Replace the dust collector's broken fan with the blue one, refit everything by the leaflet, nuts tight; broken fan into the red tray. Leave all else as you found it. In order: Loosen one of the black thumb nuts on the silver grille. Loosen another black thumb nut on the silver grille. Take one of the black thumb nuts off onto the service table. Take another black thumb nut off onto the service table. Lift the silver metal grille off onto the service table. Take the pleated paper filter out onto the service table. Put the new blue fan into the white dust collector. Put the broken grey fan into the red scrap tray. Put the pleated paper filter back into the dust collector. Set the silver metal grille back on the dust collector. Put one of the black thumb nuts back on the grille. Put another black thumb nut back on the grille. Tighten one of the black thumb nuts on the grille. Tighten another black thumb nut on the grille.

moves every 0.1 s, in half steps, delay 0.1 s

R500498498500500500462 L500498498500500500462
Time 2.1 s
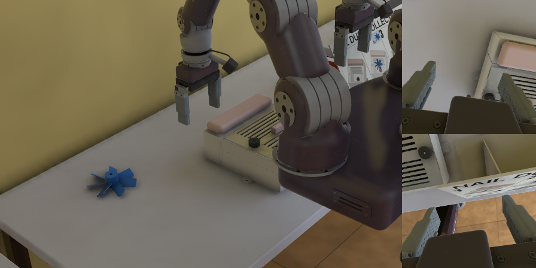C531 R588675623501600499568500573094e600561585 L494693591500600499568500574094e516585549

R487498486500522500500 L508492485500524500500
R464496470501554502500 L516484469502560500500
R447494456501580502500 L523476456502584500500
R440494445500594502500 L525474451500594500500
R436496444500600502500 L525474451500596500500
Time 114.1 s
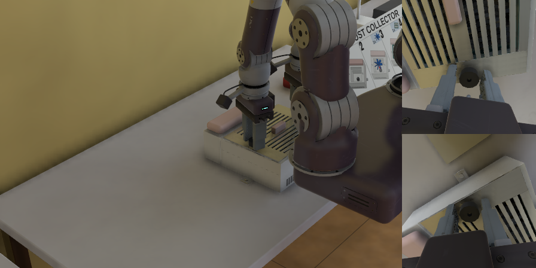C531 R558711622500600500553500415036e586592610 L525712587500600500552500415037e539592559

R502498499500388500500 L502500499500388498500
R502500499500388500500 L500500500500388498500
R500500500500386500500 L500498500500386498500
R500498500502388500500 L502498499500388500500
R502498499502388500500 L502498499500388500500
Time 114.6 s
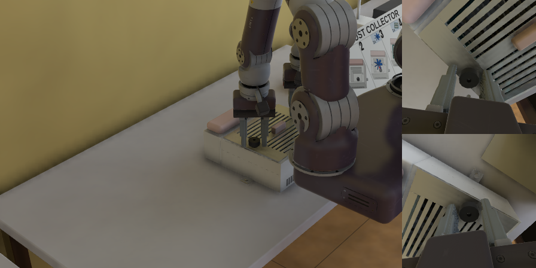C531 R558711622500600500598500518036e586592610 L525712587500600500598500518037e539592559

R502498499500388500500 L500500498500388500500
R500500498500388500500 L500500498502388499500
R500500498502386500500 L500498498502386499500
R502498499502412500464 L500498500500412500463
R502498499500460498500 L502498500500460500500
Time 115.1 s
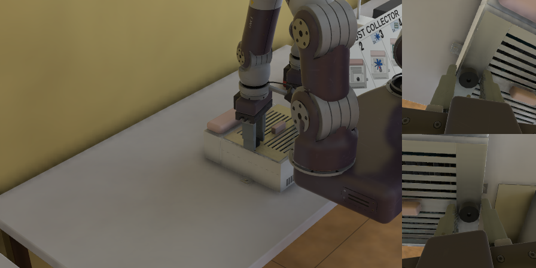C531 R558711622500600500540500592036e586592610 L525712587500600500540500591037e539592558

hold
R502500500500500500500
R502500500500526500500 L502500499500526500500
R502500500500572500500 L502500499500572500500
R502500500500604500500 L502500499500604500500
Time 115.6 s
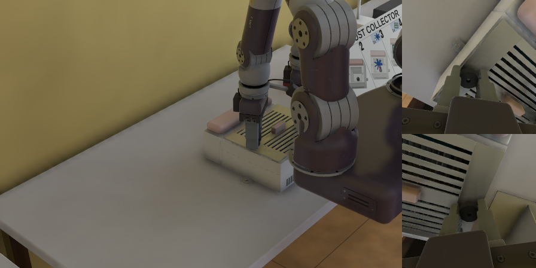C531 R558711622500600500530500595026e586592610 L525712587500600500531500595026e539592559

R502500500500612500500 L502500499500612500500
R502500500500614500500 L502500499500614502500
R502500500500614500500 L502500499500612502500
R502500500500616500500 L500500498500612502500
R502500500498614501500 L501500496498612501500
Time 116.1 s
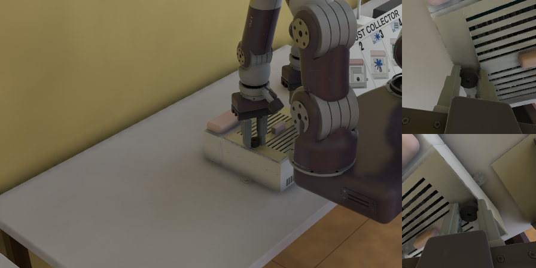C531 R558711622500600500597500522026e586592610 L525712587500600500598500521026e539592559

R502500500498614501500 L500500498498614501500
R502500500500614500500 L500500498500614502500
R502500500500612498500 L499500498500612502500
R502500500500612500500 L499500498500612502500
R502500500498612500500 L498500500500614502500
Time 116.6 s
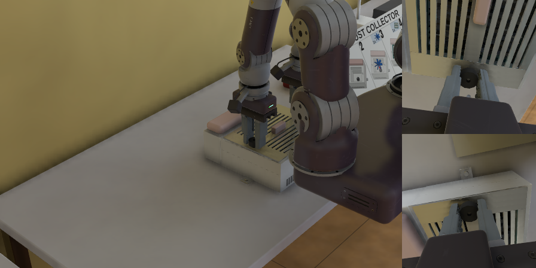C531 R558711622500600500565500424026e586592610 L525712587501600500565500424026e539592559

R502500500498614500500 L500500500500614502500
R502500500498588500500 L500500500501586502500
R502500500500540500500 L500500500501540502500
R502500500500510500500 L500500500501510502500
hold
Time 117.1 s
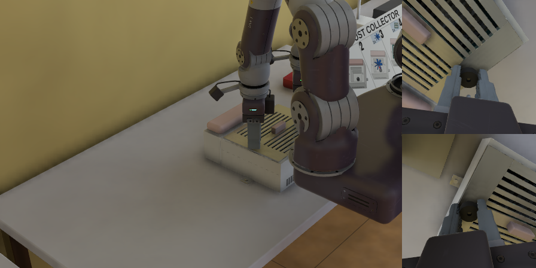C531 R558711622500600500488500401026e585592610 L525712587501600500487500401025e539592559

hold
R502500500500498500510 L500498500501500502511
hold
hold
R500498498
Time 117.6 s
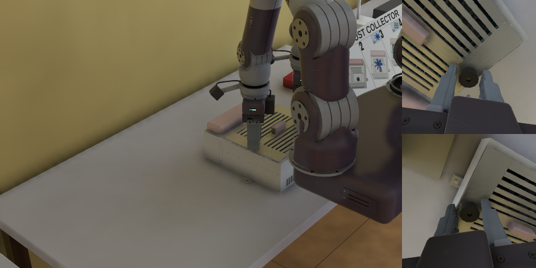C531 R558711622500600500488500401036e585592610 L525712587500600500487500401036e539592559

R500498498500474500500 L500500498500474500500
R500498498500428500500 L500500498500428498500
R500498498500398500500 L500498500500396498500
R500498500502388500500 L500498500500388500500
R502498500502386500500 L502498499500388500500
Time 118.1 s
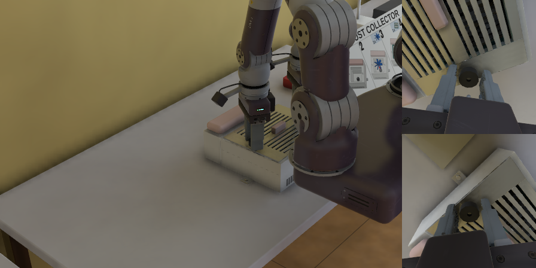C531 R558711622500600500534500406036e585592610 L525712587500600500533500406036e539592559

R502500499500388500500 L502500499500388500500
R500500498500388500500 L502500499500386500500
R500498498502386500500 L500498498502386500500
R502498499502388500500 L500498500502388500500
R502498499500388500500 L502498499500388498500
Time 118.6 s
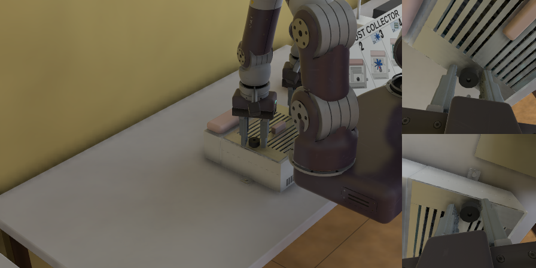C531 R558711622500600500599500486036e586592610 L525712587499600500599501485036e539592559

R500500500500388500500 L502500499500388498500
R500500500502386500500 L500500500500386498500
R502498499502386500500 L500498500500388500500
R502498499502388499500 L500498498502388500500
R502500499500414498464 L502498499502414500464
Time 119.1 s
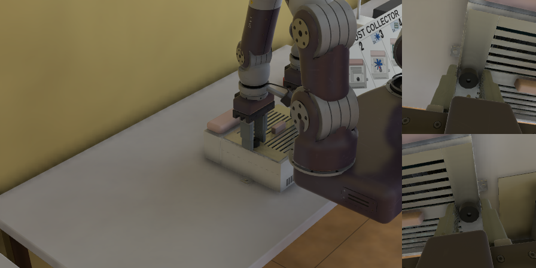C531 R558711622499600500559500581036e586592610 L525712587500600499559501580036e539592559

R500500498500458500500 L502498499500458500500
hold
hold
R500498500500526500500 L502498499500526500500
R500498500500572500500 L502500499500572500500
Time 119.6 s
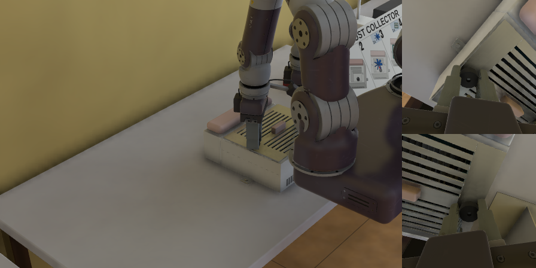C531 R558711622500600500523500597027e586592610 L525712587499600500524500597026e539592559

R500498500500604500500 L502500499500604500500
R502498500500614500500 L502500499500612500500
R502498500498614500500 L500500498500612502500
R502498500498614500500 L500500498500612502500
R502498500500614502500 L500500498498612501500
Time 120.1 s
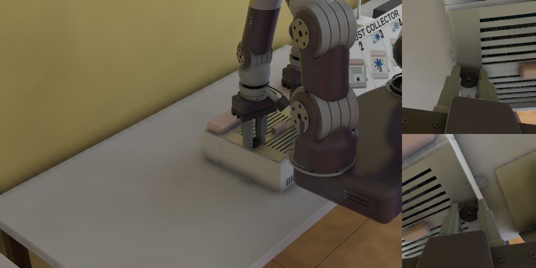C531 R558711622500600500594500533027e585592610 L525712587500600501595500531026e539592559

R502498500500614502500 L500500498498612501500
R502498500500614500500 L500500498500614502500
R502498500500614500500 L500500498500614502500
R502498500500616502500 L500498498500614502500
R502498500498616501500 L500500498500614502500
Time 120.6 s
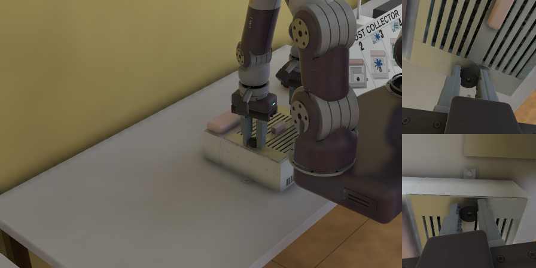C531 R558712622500600500581500441027e585592610 L525712587501600500580499439026e539592559

R502498500498614501500 L500500500501612502500
R502498500500612500500 L500500500501612502500
R502498500500588500500 L500500500501586502500
R502498500498544500500 L500498500501542502500
hold
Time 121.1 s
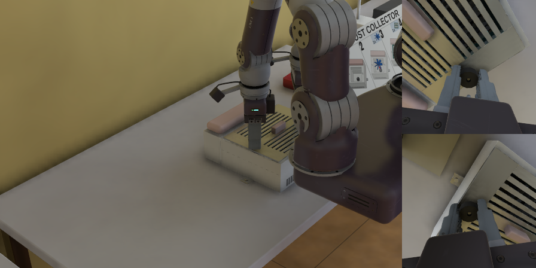C531 R558712622500600500493500400027e585592610 L525712587500600500492500400026e539592559

L500498500500500500500
hold
hold
R502498500500500500510 L500498500500500500510
hold
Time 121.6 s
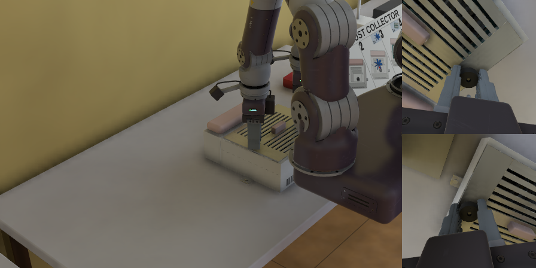C531 R558712622500600500487500401027e585592610 L525712587500600500487500401026e539592559

hold
hold
R500498498500472500500 L500500498500474500500
R500500498500428500500 L500500498500428500500
R500500498500398500500 L500498498502396500500
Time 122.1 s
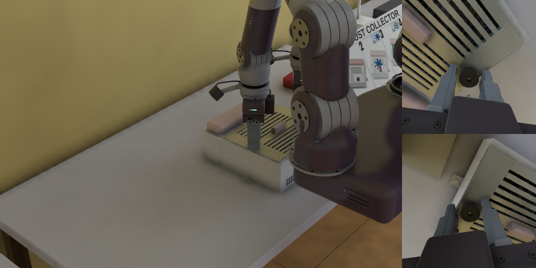C531 R558711622500600500496500400037e585592610 L525712587500600500495500400036e539592559

R502498499502388500500 L502498499502388500500
R502498499502386500500 L502498499500388500500
R502498499500386500500 L502500499500388498500
R500498498500388500500 L500500500500386498500
R500500500502388500500 L500498500500386500500
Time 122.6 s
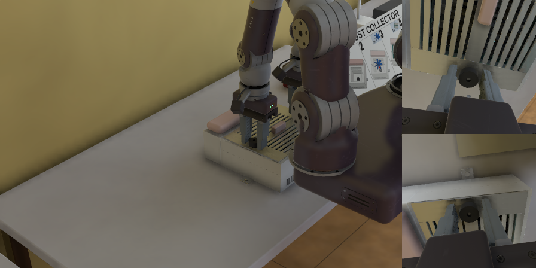C531 R558711622500600500589500455037e586592610 L525712587500600500589500454036e539592559

R500500500502388500500 L500498498500388500500
R502498499500388500500 L502498499500388498500
R502498499500386498500 L502498499500388498500
R500498498502386500500 L500498500500388500500
R500500498502388500500 L500500500502388500500
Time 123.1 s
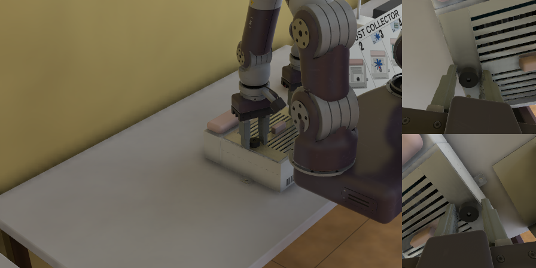C531 R558711622500600500587500549037e586592610 L525712587500600500588500548036e539592559

R502500499502388500500 L502500499502388500500
R502498499500414500463 L502498499500412498464
R502498500500460500500 L500498498500458498500
R500498500
hold
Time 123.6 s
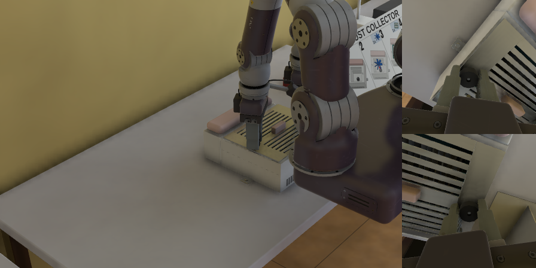C531 R558712622500600500523500597027e586592610 L525712587500600500524500597027e539592559

R500498500500526500500 L500498500500528500500
R500498500500572500500 L500498500500572500500
R500498500500604500500 L500498500500604502500
R500498500498612500500 L500498500500614502500
R500498500498612500500 L500498500500612502500
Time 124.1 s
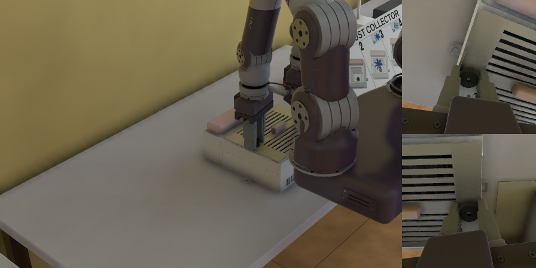C531 R558712622500600500565500576027e586592610 L525712587500600500565500576027e539592559

R502498500498612500500 L500498500500612502500
R502498500498612500500 L500498500500614502500
R502498500498614500500 L500498500500612502500
R502498500500614502500 L500498500500612502500
R502498500500612500500 L500498500501612502500
